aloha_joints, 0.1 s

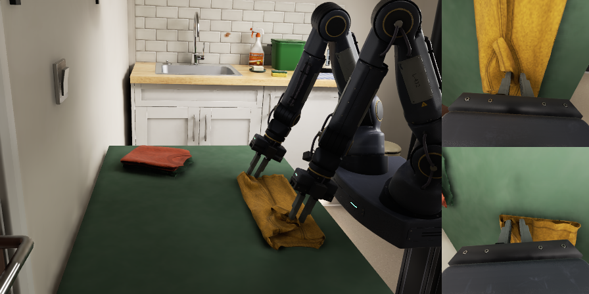R joints -43 44 -53 135 -47 -17 -37, 408 -208 28, 43 -1 -90, -90 2 -43, 17. L joints -38 36 -19 137 -103 15 31, 360 111 33, 34 -1 -94, -94 2 -34, 19. Torso joints 450. Base. Camera 726 1060 551, -15 -94 -32, -99 14 4
[-0.664, 0.626, -0.339, 2.393, -1.805, 0.253, 0.542, 0.17, -0.750, 0.774, -0.925, 2.351, -0.829, -0.290, -0.645, 0.16, 0.450, 0.000, 0.000, 0.000]

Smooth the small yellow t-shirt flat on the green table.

[-0.725, 0.607, -0.396, 2.395, -1.568, 0.215, 0.317, 0.18, -0.722, 0.701, -0.879, 2.350, -0.887, -0.203, -0.622, 0.16, 0.451, 0.000, 0.000, 0.000]
